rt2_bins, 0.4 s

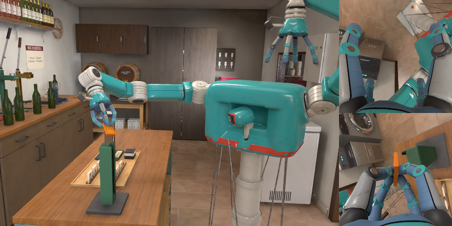R 580 -367 319, 15 61 -77, -55 -60 -58, 7, tips 0 -10 123, 12 0 122, 0 11 123, -11 0 122. L 299 193 570, 0 0 -100, 0 -100 0, 126, tips 0 73 123, 73 0 123, 0 -73 123, -73 0 123. Base. Camera 1268 393 574, -80 -56 -20, -57 82 2

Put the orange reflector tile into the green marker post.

0 129 139 143 47 142 173 255 128 128 128 128 128 128 128 128 128 128 128 128 128 128 128 128 128 128 0 128 128 128 128 128 128 128 128 128 128 128 128 128 128 128
